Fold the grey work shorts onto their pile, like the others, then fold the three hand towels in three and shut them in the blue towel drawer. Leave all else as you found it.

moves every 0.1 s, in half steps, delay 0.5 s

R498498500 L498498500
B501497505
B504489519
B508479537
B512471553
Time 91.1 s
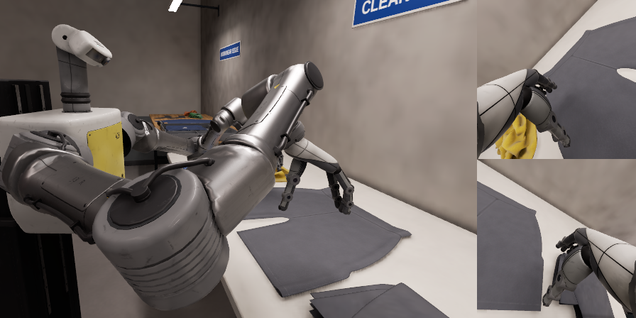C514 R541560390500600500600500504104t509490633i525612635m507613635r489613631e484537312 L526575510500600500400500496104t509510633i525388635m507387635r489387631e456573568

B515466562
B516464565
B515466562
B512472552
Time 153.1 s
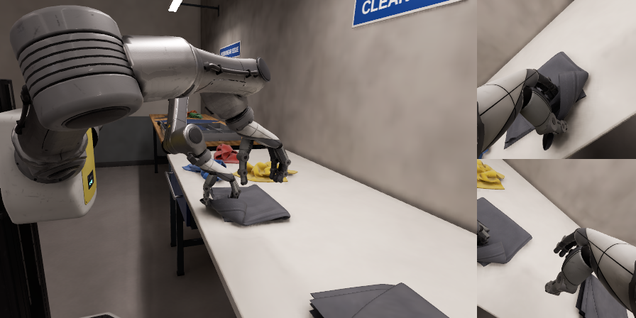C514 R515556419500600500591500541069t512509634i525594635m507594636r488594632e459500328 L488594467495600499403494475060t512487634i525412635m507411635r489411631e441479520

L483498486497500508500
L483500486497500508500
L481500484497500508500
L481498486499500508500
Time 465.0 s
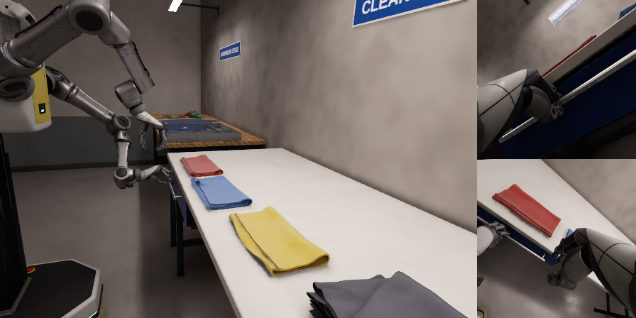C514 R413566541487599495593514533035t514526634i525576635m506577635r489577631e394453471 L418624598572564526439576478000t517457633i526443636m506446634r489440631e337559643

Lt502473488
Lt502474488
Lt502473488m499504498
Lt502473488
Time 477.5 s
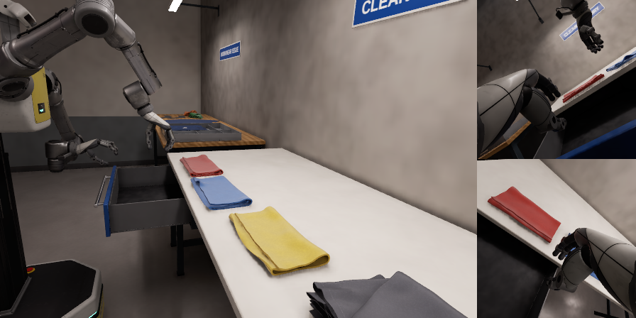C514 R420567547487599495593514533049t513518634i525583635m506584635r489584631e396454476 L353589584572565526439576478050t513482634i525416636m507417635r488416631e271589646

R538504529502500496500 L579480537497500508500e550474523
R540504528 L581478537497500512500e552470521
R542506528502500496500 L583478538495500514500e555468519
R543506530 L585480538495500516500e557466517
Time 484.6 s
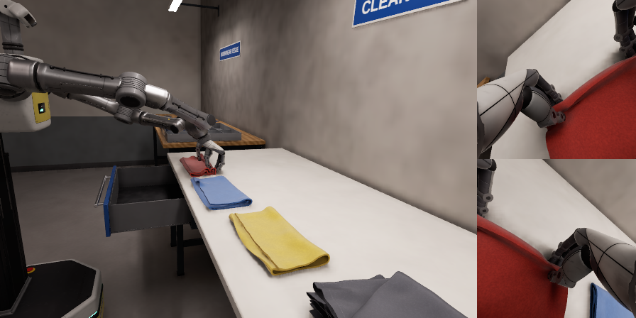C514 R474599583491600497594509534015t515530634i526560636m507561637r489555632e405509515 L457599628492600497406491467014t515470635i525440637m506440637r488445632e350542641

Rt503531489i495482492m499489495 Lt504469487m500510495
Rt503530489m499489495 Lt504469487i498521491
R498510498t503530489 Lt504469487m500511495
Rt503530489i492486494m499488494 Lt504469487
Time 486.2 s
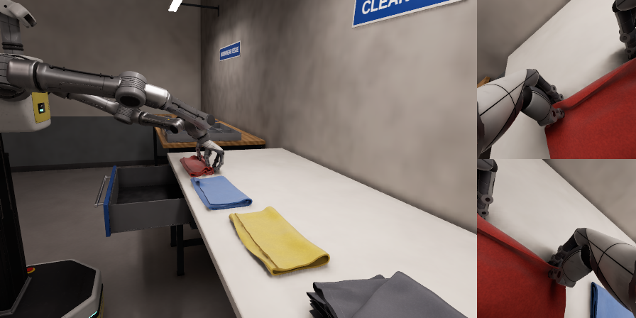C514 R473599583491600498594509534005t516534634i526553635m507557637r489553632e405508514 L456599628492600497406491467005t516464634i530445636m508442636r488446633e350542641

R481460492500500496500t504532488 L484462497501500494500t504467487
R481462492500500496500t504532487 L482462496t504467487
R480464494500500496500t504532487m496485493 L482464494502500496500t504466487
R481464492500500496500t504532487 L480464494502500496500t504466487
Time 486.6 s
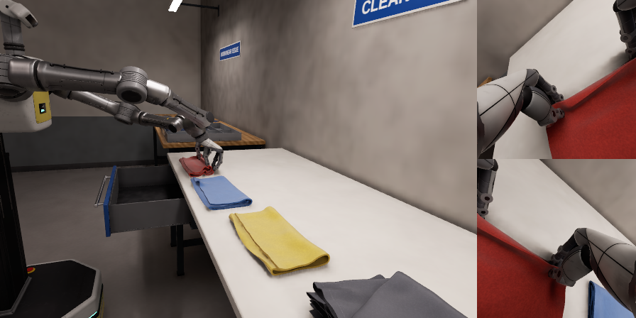C514 R472597582493600498594507533005t516535634i526553635m508557637r489553632e406504513 L455597628493600498406493466004t516464634i530446636m507442636r488445633e348543643

R481466492500498496500t504532487 L480468494t504466486i490518492
R482472494t504532487 L482472494500500498500t504466486m499514493
R488480495500500498500t504532487 L486480497500500498500t504466486
R492490495t504532487 L492488499t504466486i491519491
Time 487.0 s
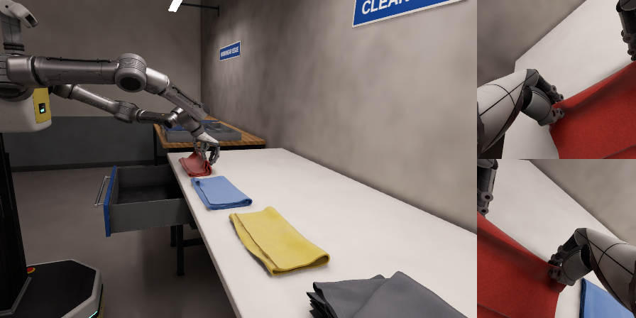C514 R469589581497600499594503533004t516535634i526554636m509557637r489553632e406494510 L453589627497600499406497466004t516464635i530446636m507442637r488445633e346542649

R494494497t504532487 L496494500t504466486
Rt504532487 Lt504466486i492520491
Rt504532487 Lt504466486
Rt504532487 Lt504466486
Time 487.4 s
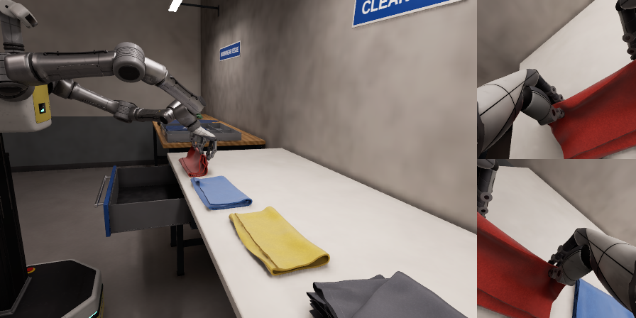C514 R466583580499600500594501534004t516535634i526554636m505557638r489551631e406485507 L449583626499600500406499466004t516464635i529445636m508442637r488445633e344541652

Rt504532487 Lt504466486
R496496498t504532487 L496496500t504466486i495522490
R496490498t504532487 L496490500t504466486
R494478497t504532487 L494480499t504466486
R488462495t504532487 L488462497t504466486
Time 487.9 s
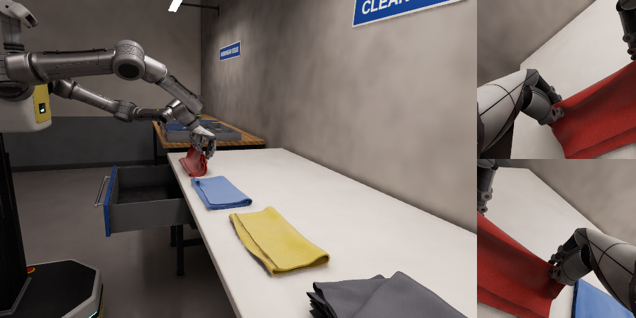C514 R465582580500600500594500534004t516535634i526554636m505557638r489551631e406483507 L449582626500600500406499466005t516464635i525444636m508443637r488446633e343541653

R483448492t504532487e495464493 L482448494t504466486
R475438492t504532487e491454487 L475438492t504466486
R467438489t504532487 L469438491t504466486
R463444487t504532487 L463446489t504466486e496480518
R457450484500500502500t504532487 L457452486t504466486
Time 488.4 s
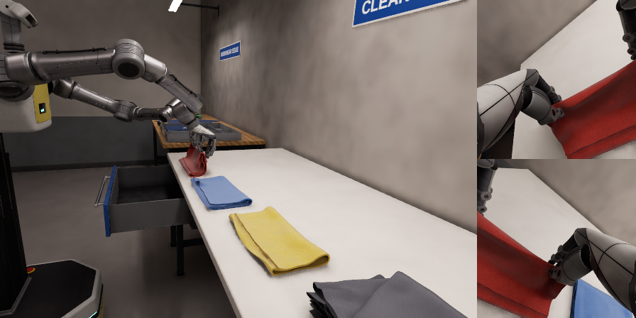C514 R465580580500600500594500534004t516535634i526554636m505557638r489551631e405482506 L449580626499600500406499466005t516464635i525444636m508443637r488446633e343541653

R447456481498500504500t504532487 L447456483500500504500t504466486
R440462478498500504500t504532487 L440460480t504466486
R434468478498500504500t504532487 L434468478499500506500t504466486
R430476476498500504500t504532487 L432476476t504466486
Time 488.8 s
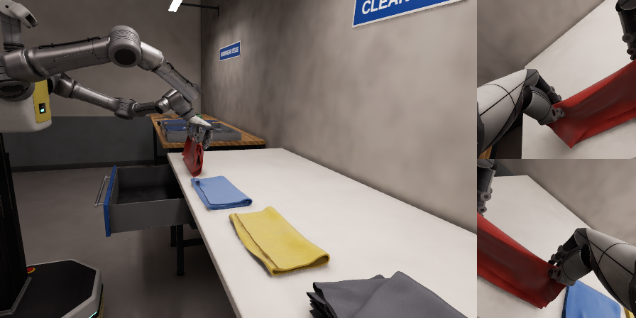C514 R461569578500600500594500534004t516535634i526554636m505557638r489551631e403472503 L444569624500600500406500466005t516464635i525444636m508443637r488446633e343537657

R430488476497500506500t504532487 L432488478497500506500t504466486
R432498476497500506500t504532487e489478487 L432498478497500506500t504466486e483510513
R432504476497500506500t504532487e491482493 L432506478497500506500t504466486e483512513
R430510476497500506500t504532487e493486493 L432512478499500506500t504466486
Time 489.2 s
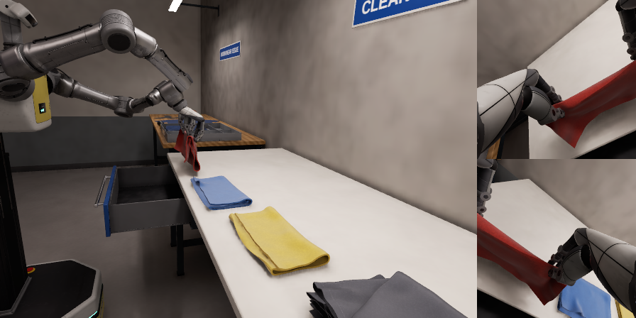C514 R451560575499600500594501534004t516535634i526554636m505557638r489551631e400461498 L434560620499600500406499466005t516464635i525444636m508443637r488446633e340535661

R430514476497500506500t504532487 L430516476499500508500t504466486
R430518474497500506500t504532487 L430518476t504465486e481506514
R434522476497500506500t504532487 L434520476497500506500t504465486e481482528
R436524478497500506500t504532487 L436524478497500506500t504465486e485472531
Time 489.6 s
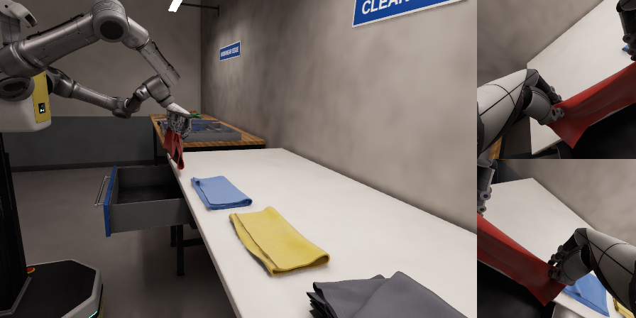C514 R437557570497600499594504533004t516535634i526554636m505557638r489551631e397454493 L421557615497600498406496466005t516464635i525444636m508443637r488446633e336538664

R442524481t504532487 L442526481497500506500t504466486e486488521
R445526481498500504500t504532487 L445528481497502506500t504466486
R447534481t504532487 L447534481t504466486
R449540481498500504500t504532487 L449540483500500504500t504465486
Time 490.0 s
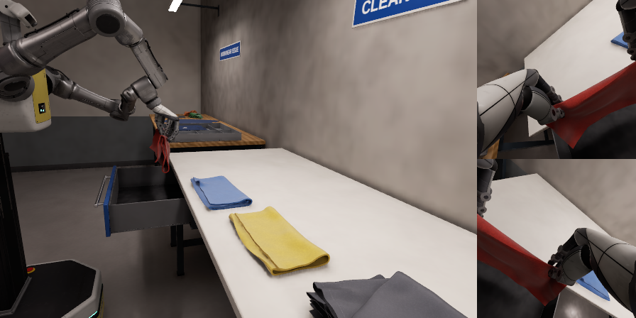C514 R423560565493600498594507533004t516535634i526554636m505557638r489551631e396451491 L407560611494600498406493466005t516464635i525444636m508443637r488446632e332541667

R453546484t504532487 L453546484t504465486
R455552484t504532487 L453554484500500504500t504465486
R457558484498498502500t504532487 L455558486t504465485
R459560486t504532487e520550526 L459560486500500504500t504465485
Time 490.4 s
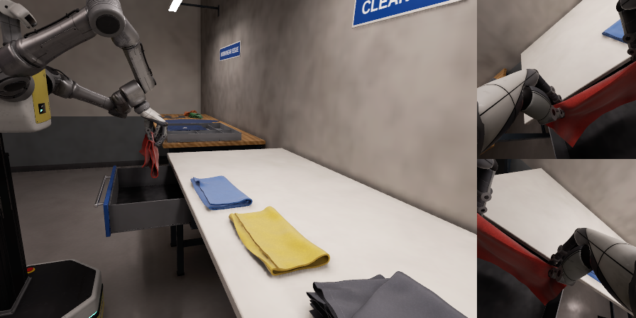C514 R411566560490599497594510533004t516535634i526554636m505557638r489551631e396452491 L395566606491600496406490467005t516464635i525444636m508443637r488446632e328539671

R465558487500500502500t504532487e518550524 L465558487t504465485
R473552490500500502500t504532487 L473552490t504465485
R481536492t504532487 L480536494t504465485
R488522495t504532487 L488522497t504465485
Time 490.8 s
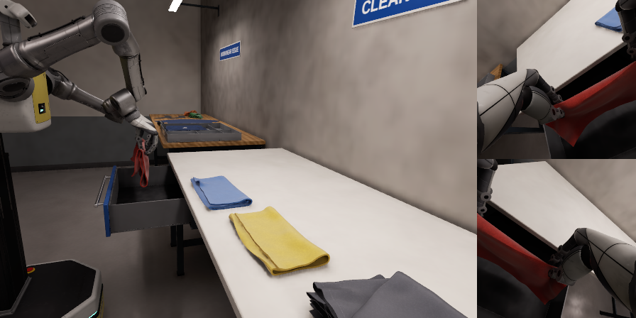C514 R401576557489599496594512533004t516535634i526554636m505557638r489551631e399458494 L385576603489599496406488467005t516464635i525444636m508443637r488446633e323546671

R494508495t504532487 L494508497t504465485
Rt504532487 Lt504465485
R498498498t504532487 L498498500t504465485
Rt504532487 Lt504465485
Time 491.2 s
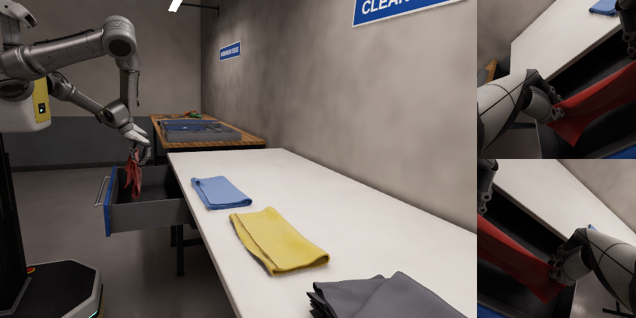C514 R394588555487599496593513533004t516535634i526554636m505556638r489551631e403468499 L378588600487599496407487467005t516464635i525444636m508443637r488446632e318553670

Rt504532487 Lt504465485
Rt504532487 Lt504465485
Rt504532487 Lt504465485
Rt504532487 Lt504465485
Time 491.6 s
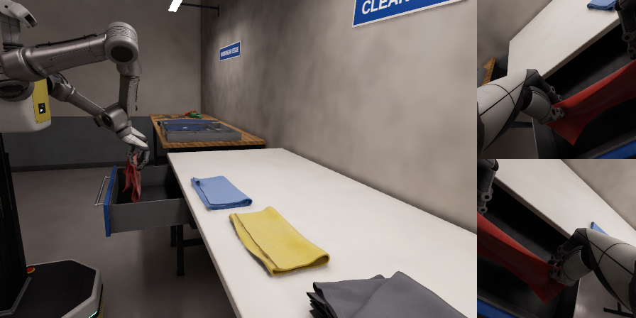C514 R393591554487599496593514534004t516535634i526554636m505556638r489551631e404471499 L376591600487599496407486467005t516464635i525444636m508443637r488446632e316555669

Rt504532487 Lt504465485
Rt504532487 Lt504465485
Rt504532487 Lt504465485
Rt504532487 Lt504465485
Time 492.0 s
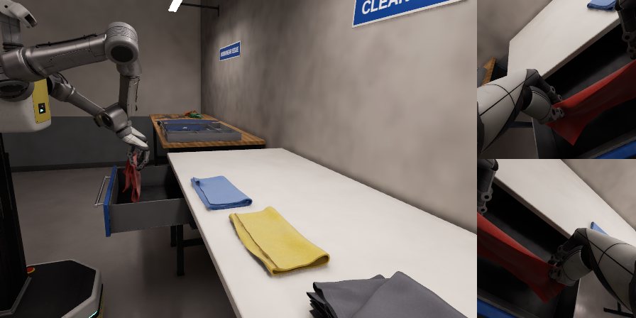C514 R393591554487599495593514534004t516535634i526554636m505556638r489551631e404471500 L376591600487599496407486467005t516464635i525444636m508443637r488446632e316555669

R496500498t504532487 L496500498t504465485
R492506495t504532487 L492504497t504465485
R484514495t504532487 L486514497t504465485
R478524494500500498500t504532487 L480524496t504465485
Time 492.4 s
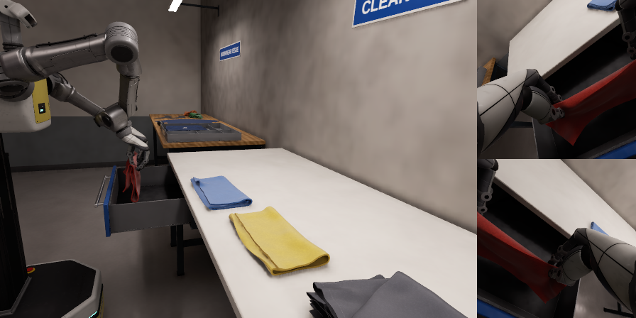C514 R393591554487599495593514534004t516535634i526554636m505556638r489551631e404471500 L376591600487599496407486467005t516464635i525444636m508443637r488446632e316555669

R478532494t504532487 L476532494500500498500t504465485e480514502
R478538494500500498500t504532487 L476538494t504465485e478516500
R481542492500500496500t504532487 L482542494500500496500t504465485e476518498
R486542495t504532487 L486544497t504465485e478518498
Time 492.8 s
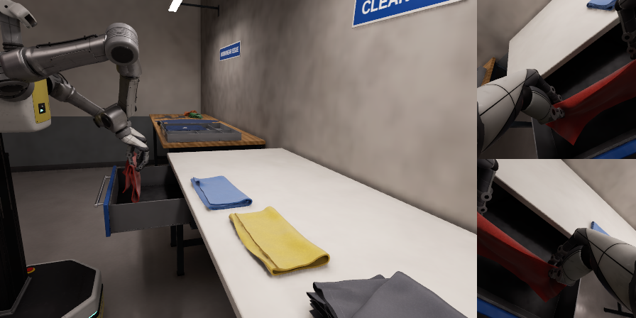C514 R392592554487599496593514534004t516535634i526554636m505556638r489551631e404472500 L376592600487599496407486467005t516464635i525444636m508443637r488446632e316556669

R492542497502500498500t504532487 L492544499500500496500t504465485
R500544498502500496500t504532487 L498544500t504465485
R506544501t504532487 L506544503502500496500t504465485
R512542503500500496500t504532487 L512542505t504465485
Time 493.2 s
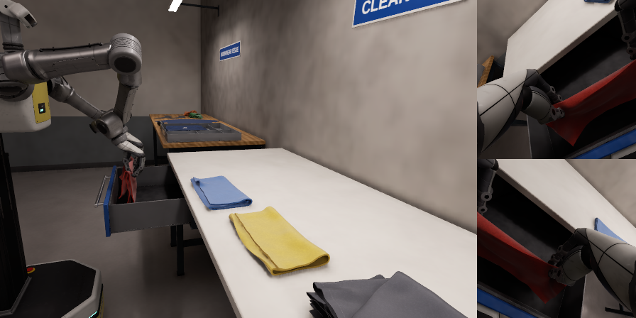C514 R388599553488599496593512534004t516535634i526554636m505556638r489551631e405479502 L372599599488599496406488467005t516464635i525444636m508443637r488446633e312559669

R518540506500500496500t504532487 L518540506502500496500t504465485
R522538506503500494500t504532487 L521538508501500494500t504466485
R526534506503502494500t504532487 L523536508501500492500t504466485e498502498
R529532509503500492500t504532487 L527534510503500492500t504466485
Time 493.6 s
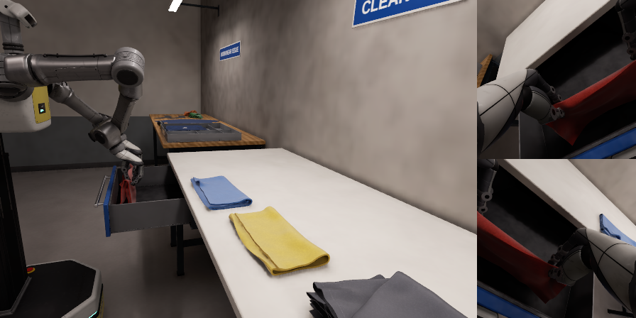C514 R387609553491600497594510534004t516535634i526554636m505556638r489551631e407490504 L371609598490599496406490467005t516464635i525444636m508443637r488446633e307563668

R529532509503500492500t504532487 L529532511503500492500t504466485
R531532509503500494500t504532487 L531532511t504466485
R531532509503500494500t504532487e497524512 L529532511501500494500t504466485
R531530509503500492500t504532487e497524512 L529532511503500492500t504466486
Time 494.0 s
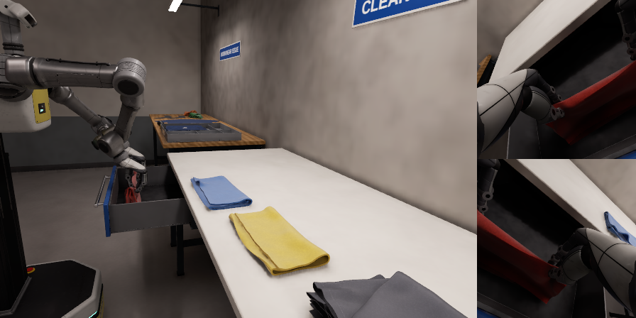C514 R391617554494600498594507534004t516535634i526554636m505556638r489551631e407498505 L375617600493600498406493467005t516464635i525444636m508443637r488446633e306565667

R529530509503500492500t504532487 L529532511503500490500t504466486
R529530509503500492500t504532487 L529532511503500490500t504466485
R531532509503500492500t504532487 L529532511503500492500t504466485
R531530509503500492500t504532487 L529532511503498492500t504466485
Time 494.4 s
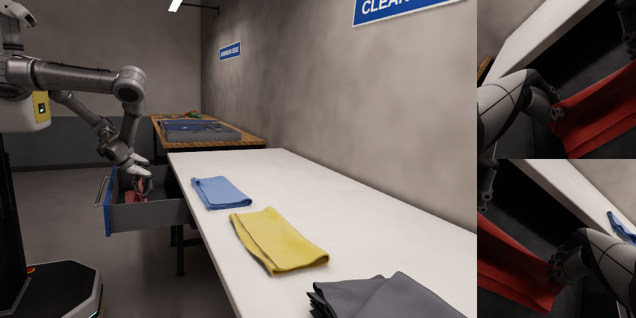C514 R398624556498600499594503534004t516535634i526554636m505557638r489551631e407504506 L382624602497600499406497467005t516464635i525444636m508443637r488446633e306566666

R529528509503500492500t504532487 L529528511501498492500t504466485e509506489
R528524507503500492500t504532487 L525524510501500492500t504466485
R522518506503500494500t504531487 L519518508t504466486
R514510503t504531487 L512514505502500496500t504466486
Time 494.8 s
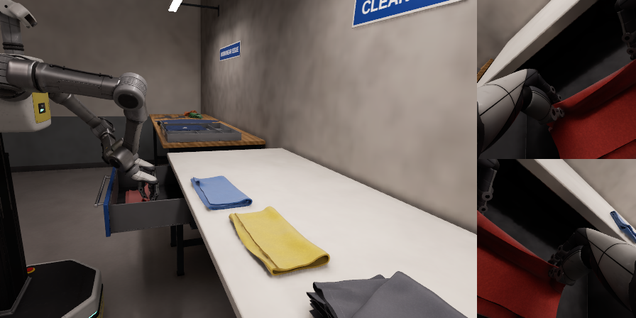C514 R404631559502600501594497534004t516535634i526554636m505557638r489551631e406510508 L388631604502600501406503467005t516464635i525444636m508442637r488446633e306568664

R508506501t504531487 L506508503t504466486
R502504500500500498500t504531487 L502504502t504466486
Rt504531488 Lt504466486
Rt504531488 Lt504466486
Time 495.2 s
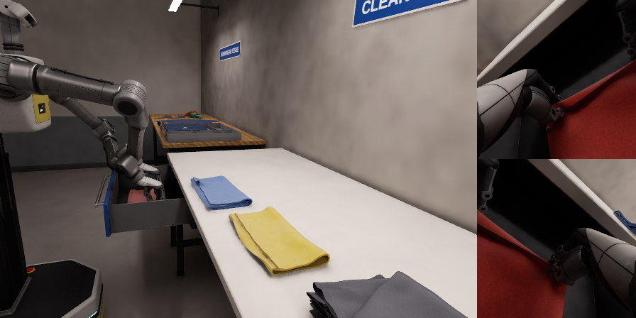C514 R410637561507600502594493534004t516536634i526555636m505557638r489552631e405516509 L394637607507600502406507467004t516463635i525444636m508442637r488446633e308569661

Rt503531488 Lt504466486
Rt503526490i495485493m501489493r500503501 Lt503471489i496517493m498510495r500499499
Rt500510497i499503500m502504498r500508500 Lt501488495i499501498m498497497r500489501
Rt499494500i499516500m501511498r500520502 Lt499506499i500486500m498491497r500478501
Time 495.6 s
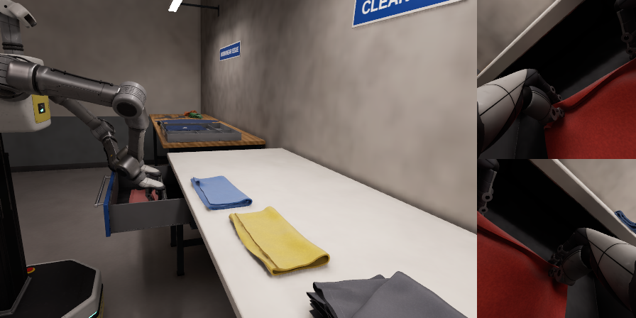C514 R412638561508600503594492534004t516536634i526555636m505557638r489552631e405517510 L396638607508600503406508467004t516463635i525444636m508442637r488446633e308570660

Rt498488501i499514499m500513499r500521500 Lt498512500i500482499m499486499r501484499
Rt498486500i498518499m500514497 Lt498514500i499482498m499485499
R500500498t498486500i499511499m500511498r500508499 Lt498512500i500490499m500489500r500495498
Rt498488500i499505499m500505499 Lt499509500i500498500m500496500
Rt498490501i500499500m500500501 Lt499507500
hold
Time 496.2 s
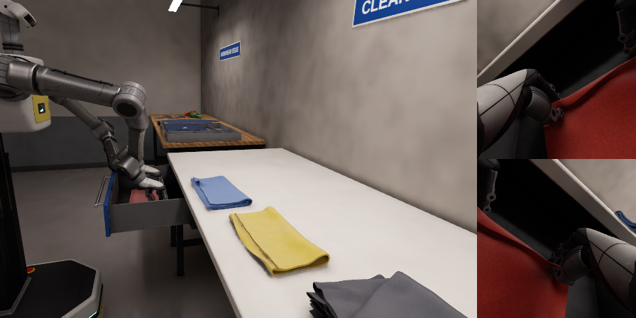C514 R412638561508600503594492534010t516537633i526562637m506564637r489561632e405517510 L396638607508600503406508467010t516463634i525438637m507436636r488435633e308570660

Rt499495501 Lm500501500
Lt500502501
Rt499497501 Lt500501501
R502502498t500498501 L504500500t500500501
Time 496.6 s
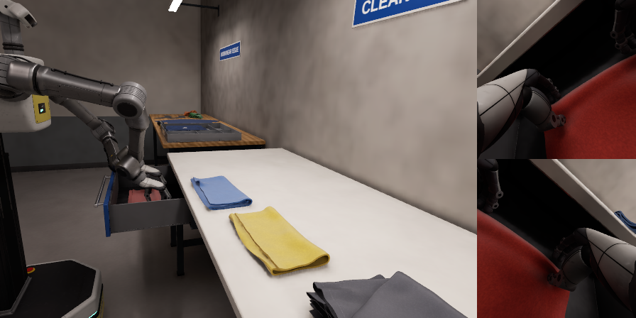C514 R412638561508600503594492534037t514525633i525578635m506578635r489577632e405517510 L396639607508600503406508467038t514476634i525422635m506422635r489424631e308570660

R508502501502500498500 L510500503500500498500
R514502503502500496500t500499501 L514500505500500496500t500499500
R518502504t500501501 L516500505t500497500
R518502504500500496500t500503501 L518498506502500496500
R518502504501500494500t501504500 L518498506t501497500
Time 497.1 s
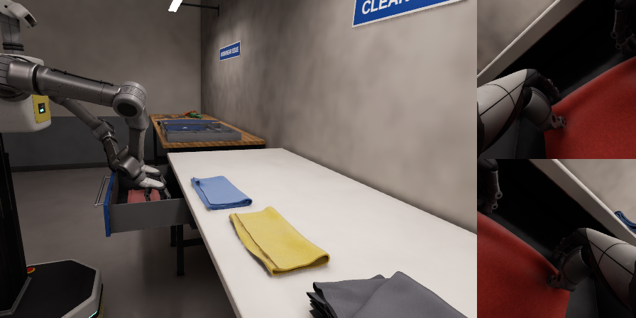C514 R412638561508600503594492533038t514522634i525576635m506577636r489578632e405517510 L396639607508600503406508467039t514478634i525423636m506423635r488423631e308570660

R518500506t501504500 L518496506500500496500t500497500
R518498506502500496500t501504499 L516494505500500496500
R516496503502500496500t501503499 L516492505502500496500
R516494503503500494500t501503499 L514492503502502496500e512492501
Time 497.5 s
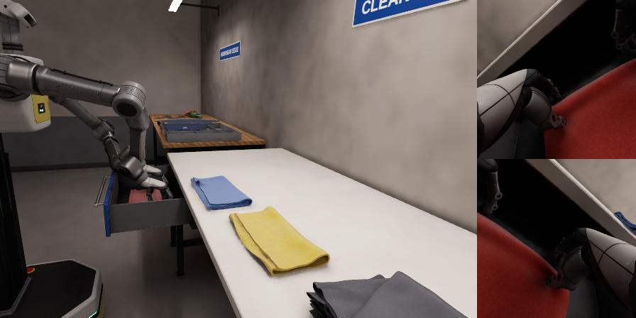C514 R415638562509600503594491533040t513520635i525576635m506577636r489578632e405517510 L398638608509600503406510466039t514478634i525423636m506423635r488423631e309570660

R512490503 L510488503
R504484500 L502484500500500498500
R496472498500498500500 L496472498
R490456497500498502500 L490458495500500502500t500501500
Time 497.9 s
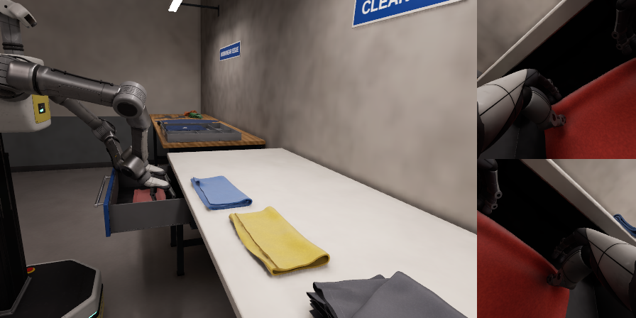C514 R418637564511599504594488533036t514524635i525576635m506577636r489578632e405517510 L402638610511599504407512466036t514475634i525423636m506423635r488423631e310570659

R486444497498500504500t500499500 L488444497500500504500e508476519
R484434495498500504500 L484434495498500504500e512472521
R482432494497500506500 L483430492497500506500e512470521
R479430492497500508500 L479430492497500510500e512472519
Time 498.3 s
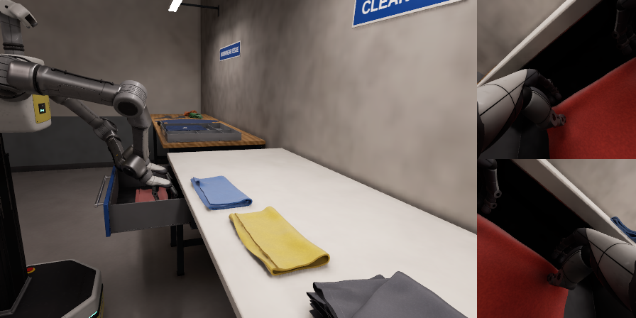C514 R420635564513599505593486533034t515526634i525576635m506577636r489578632e405516510 L404635610513599505407514467035t514475634i525423636m506423635r488423631e312568660

R477430492497500510500 L477430490497500510500e514470517
R477432490497500510500 L475432492497500510500
R481430492495500512500 L481428492497500510500
R484430495495500512500e493424493 L486430495497500510500
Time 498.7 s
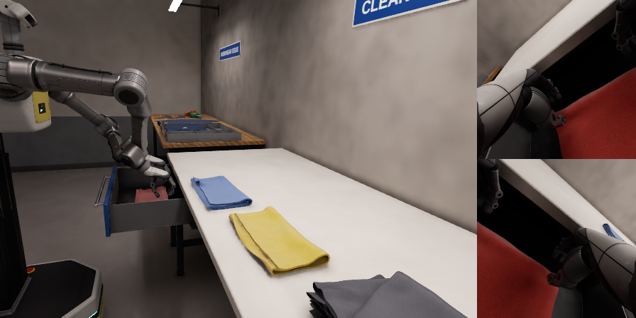C514 R418623563511599504594489534035t514525634i525576635m506577636r489578632e406506508 L401624609511599503406511467036t514475634i525423636m506423635r488423631e312564664

R492430497497500508500e488426497 L492430497499500510500
R496430498497500506500e487430493 L496428498499500508500
R500430498 L498428498
R500428500500500504500 L500426498500500504500e525460508
